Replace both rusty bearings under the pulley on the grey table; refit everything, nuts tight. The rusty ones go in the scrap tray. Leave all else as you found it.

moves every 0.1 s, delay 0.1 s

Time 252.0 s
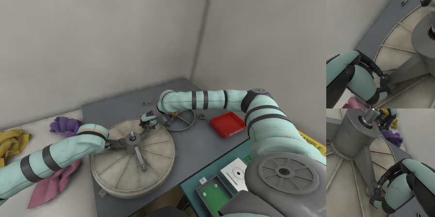C543 R488623347501600500400501504003t515527590i515548592m505537555e580564330 L448622324501600499546499411003t515472590i515451592m506463554e401582256 E470538

R499499499499453501500t500499500i500501500 L501500498500454501500t499501500i500499500m500501501e533497523
R499499499499476501500t500498500i500502500 L501500499501477501500t500502500i500498500
R499499499500505500500t499497500i500502500 L500500499501505501500t500503501i500497500
R500499499501534499500t499497500i500502499 L500499498500533500500t500503501
R501498499501550500500t499495500i499507499m500500502 L499498498500549500500t500505501i500496500e467501476
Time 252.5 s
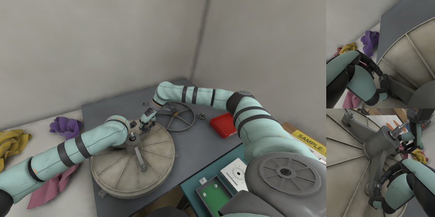C543 R487623347500600499413500451006t516525590i515551592m505537555e572568331 L448623324500600500586500449006t515474590i515449592m506463554e412583262 E470538

R501498498501552501500t499498500m500500504 L499497499501552500500t500502500i499496500m500500503
R501498498500549500500t499500501m500500505e512495496 L500497500501551500500m500500505
R500499498500549500500t500501501i500501500m500500504e504514496 L500498501500551499500m500500505
R500499500501551501500i500499500m500500503 L500499501500551499500i500500499m499500505
R501497501501554501500 L500498500500553499500
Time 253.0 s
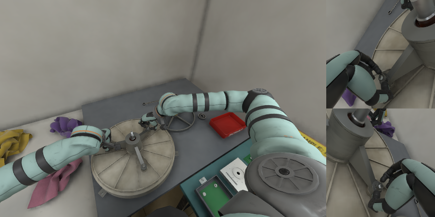C543 R488623347501600499409502541012t514522591i514557591m505536560e581565329 L448623325499600499509499400011t515477590i514444592m506464559e395581251 E470538

R501497499501557500500t500501500 L500498500500557499500t500499500i500502499
R500498498501559500500t500505500i500495500 L500497500501558499500t500495500i501505500m500500501
R500498499501558499500 L500497501501557498500
R500498499502540499500i501495500 L501497501500540498500i500505500
R500498499502516499500t500501500i501495500 L502497500500517498500i500505500
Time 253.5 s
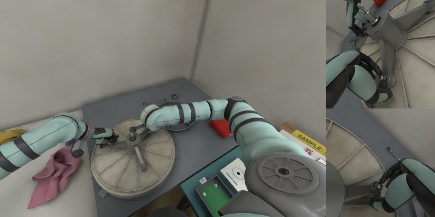C543 R489623347499600499494501600006t515526591i515553592m505536562e565574332 L448623325499600500417499444005t515474590i515448592m505464562e393576251 E470538

Rt500497499i501495500 Lt500503500i501505500
Ri500495500 Lt500501499i500502499
R500499499499482499500t500501499i500498499 L500499498500482501500t501496498i501504497m500500498
R499499499499458499500t501506498i501496497m500500498 L498500498500458501500t501492496i501506495m500500497e487497486
R500499498500445500500t501509497i502493495m500500497 L498499497500445501500i502507496
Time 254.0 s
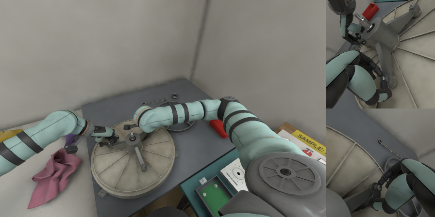C543 R489623347500600500497500600005t514524590i515548592m505536562e564575332 L449623325500600500415500448004t515474590i515451591m505464562e393575251 E470538

R500499498500441501500i502492495 L499499497500442500500t501492497i502509496m500500497
R499499499500442500500t500508497i501491495m500500497 L500499497501443499500
R499499499500445500500t501508497 L500499497501445500500m500500497
R500498499500447501500m500500497 L500499498501446501500
R500498500500448502500 L500499498501448501500m500500497
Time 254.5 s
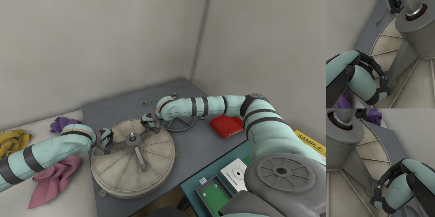C543 R488623347502600500411502546003t514527590i515549591m506536558e580567329 L448623325500600499504499400002t515472589i517451592m505464557e393577251 E470538

R499498500500448501500t501505498i501494497 L501499498501448501500t500496498i500507496m500500499
R499499499499445501500t500501499i500498499m500500501 L501499498500445501500t500499499i500501499m500500501
R499498499499449501500t499499500i500501500 L501499498500450501500t500501500i500499500
R498498499500471501500t499498500i500502500 L501499498501472501500t500501500i500498500
R499498499500499501500t500497500i500502500m500500501 L500498499501499501500t500502500i500498500
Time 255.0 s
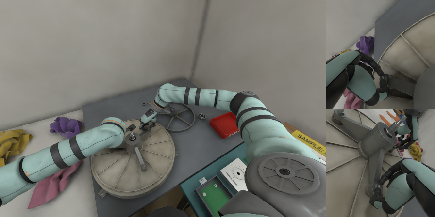C543 R487623347500600500413500451004t515527590i515550592m506536557e572568332 L448623324500600499586499449003t515473589i517450592m505464556e411580264 E470538

R500498499500529500500t500497501i500502500 L499498499500528500500t500503501i500497500
R501498499501548499500t499497500i499503500 L499498498500547500500t500505501i500496500
R501498498501552500500t499499500i499504500m500500501 L499498498501552500500t500503501i500496500m500500502
R500498498500550501500m500500502 L500498500501551500500t500501501i499497500m500500504
R500498498500549501500t501500500m500500503e505511496 L500499501500551500500i498499500m500500504
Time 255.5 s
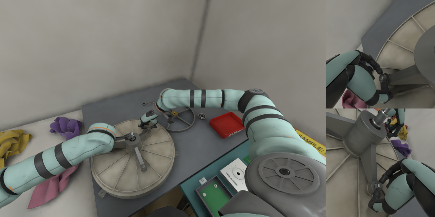C543 R488623347501600500400501502010t514523590i515554592m506536558e579563330 L448623324500600500549500413010t514478590i517445592m505464557e401582256 E470538

R500499500500550500500t501500500m500500503 L500499501500551499500m500500503
R501499501501553500500e486524501 L500498500500553499500m500500502
R501497500502556500500m500500502 L500498500500556499500
R501497499501559500500t500505500i501495500 L500498500500558499500t500495500i500505500
R500498499501559500500 L500497500501558499500m500499501
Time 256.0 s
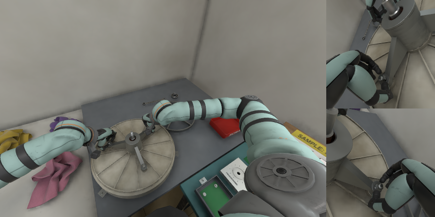C543 R488623347500600499447501585011t515523590i514556592m506536562e576571329 L448623325499600499452498412011t514477591i515444592m505464562e390575248 E470538

R500498499502545499500i501495500 L501497500501545498500i500505500
R500498499502521498500i500495500 L501497500501521498500t500498500i501506500
Rt500497500i500495500 L501497499500505499500t500503500
R501498498500501499500t500500499i500497498m500500499 Lt500501499i500502498
R501499499499487500500t501505497i501495496m500500498 L500499499500487501500t501496497i501505496m500500498
